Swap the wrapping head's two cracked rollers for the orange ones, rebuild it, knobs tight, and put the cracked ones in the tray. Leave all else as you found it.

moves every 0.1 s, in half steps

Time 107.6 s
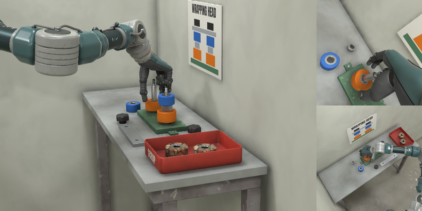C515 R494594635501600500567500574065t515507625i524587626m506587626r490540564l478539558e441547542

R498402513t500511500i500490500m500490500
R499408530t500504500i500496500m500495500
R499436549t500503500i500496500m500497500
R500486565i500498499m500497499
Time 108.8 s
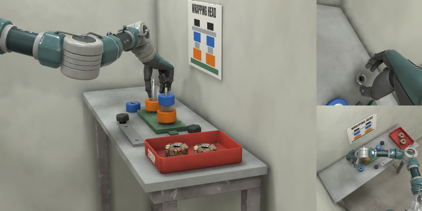C515 R496603665500600500567500574044t515517625i524576625m506577625r490540566l478539560e451556568

R497504503
hold
hold
R498510501
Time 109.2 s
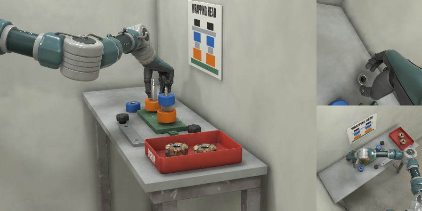C515 R496604665500600500567500574044t515517625i524576625m506577625r490540566l478539560e451556568

R500524500t500503500i500498500m500497500
R499528498t500505500i500496500m500495500
R497524499t500505500i500496500
Rt500505500i500496500m501495500
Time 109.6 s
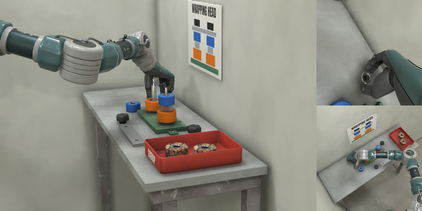C515 R496609665500600500567500574036t515521625i524572625m506572625r490540566l478539560e450558568

R496504501t500505500i500496500m501495500
Rt500505500i500496500m500495500
Rt500505500i500496500m500495500
Rt500501500i500496500m500499500
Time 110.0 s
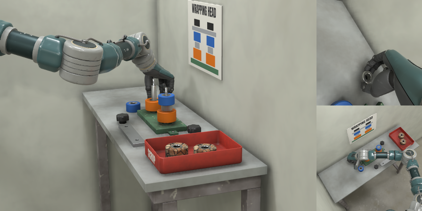C515 R496609665500600500567500574027t515525625i524568625m506567626r490540566l478539560e450558569

Ri500496500
Rt500506499i500499500m500497499r500500499
Rt501513497i499497499m499494498r500500497l501500498
R497494499t501516496i499497499m499493498
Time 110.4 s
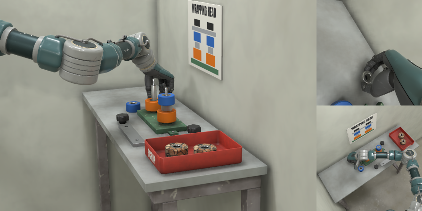C515 R496609665500600500567500574026t515526625i524567625m506567625r490540565l479539559e450558569

R497468497t501514497i499495499r500500497l501500497
R497436490t501513497m500492498r500500497l501500497
R496414474i499493498m500492497
R494406456t501513496r500500497l500500498
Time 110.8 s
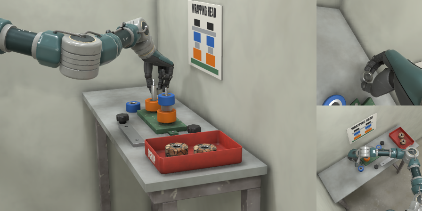C515 R495596661501600500567500574025t516527625i523567625m506567626r491540561l480539556e450554566

R493410439501500502500t501515496m500491497r500500497l500500498
R493420428t501517495i499493498m500491497l500500498
R493430420t501518495m500490497r500501497l500501498e478464432
R492442416l500501498e473466431
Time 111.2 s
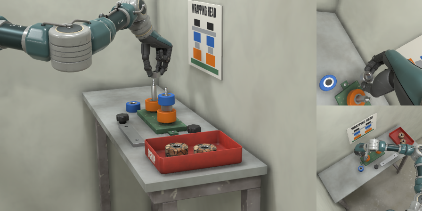C515 R494580645500600500567500574025t515527624i523566625m506567626r491541558l479540553e447547553

R492466425r499501498e471478438
R493490441e474490452
R496500470r499501499l500501499e485494473
R497502490
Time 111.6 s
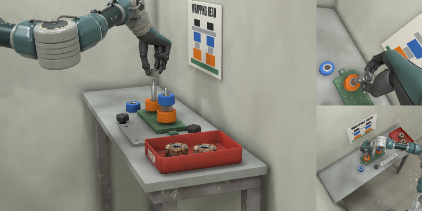C515 R494578635500600500567500574024t515527624i523566625m506567626r490541556l478541552e442543543

hold
Rr500502499l500501499
hold
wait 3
R497500499
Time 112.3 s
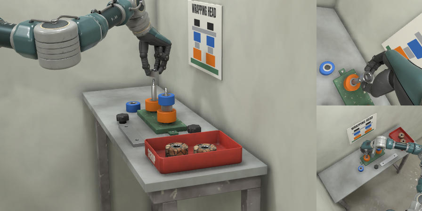C515 R494578635500600500567500574024t515527624i523566625m506567626r490543556l478542551e442543543

hold
hold
hold
R496522501
R496544501
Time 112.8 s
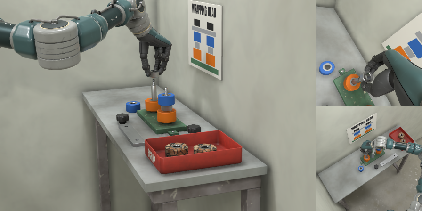C515 R494580634500600500567500574024t515527624i523566625m506567626r490543556l478542551e442544543

R496552501
R498546501
R497550499
R496552499t500513497i500494499m500492497
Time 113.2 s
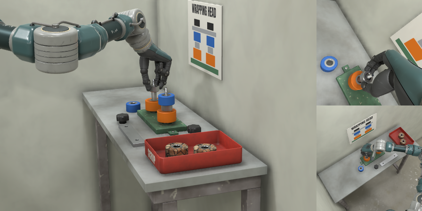C515 R494591635500600500567500574024t515527624i523566625m506567626r490543556l478542551e441546542

R498538501t500505499i500498500m500497499
R498516501t500499500i500501500m500501500
Rt500499500i499502500m500501500
Rt500499500i500502500m500502500
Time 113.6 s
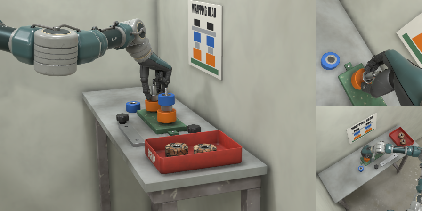C515 R494596635500600500567500574028t515525625i523568625m506568626r490543556l478542551e441547542

Rt500498500i500503500m500502500
Rt500495500i500505500m500507500r500499501l500499501
Rt500492500i500507500m500508500r500499502
R496498501t500494500r500498506l500499504
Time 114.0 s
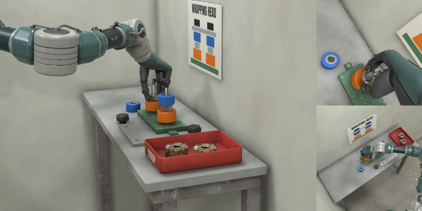C515 R494596634500600500567500574041t515519625i523574625m507575626r490542557l478541552e441547542

Rm500502499r500499504l501497505
R497498503r500498507l501498506
Rr500499505
R496498501r500499504l500501503
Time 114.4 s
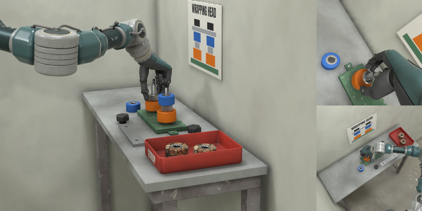C515 R494596635500600500567500574044t515517625i524576625m506576625r490540565l478539558e441547542

Rr500500502l501500502
hold
R496482501t500495500i500506500m500505500
R493456504t500493500i500507500m500507500
R480452521
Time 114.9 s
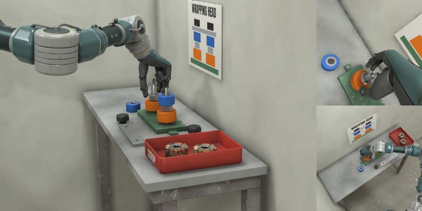C515 R493592635500600500567500574052t515513625i524580625m507580625r490540566l479539560e441547542

R456478546i500503500
R439510564
R433538570e519516538
R440552562e516520535
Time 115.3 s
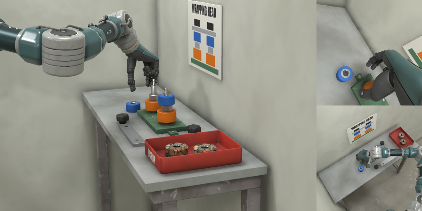C515 R482593647500600500567500574058t515510625i524583625m507583625r490540566l479539560e445549548

R455554544
R472542524
R487520511
hold
